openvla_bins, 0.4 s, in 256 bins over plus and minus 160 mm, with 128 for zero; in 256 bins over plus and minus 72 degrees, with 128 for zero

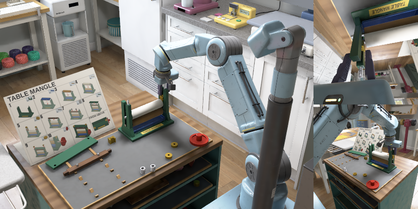R 18 -55 1698, -7 79 61, -79 33 -52, 35. Base. Camera 1005, -2 -85 -52

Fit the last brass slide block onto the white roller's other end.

128 91 106 128 128 128 122 128 128 128
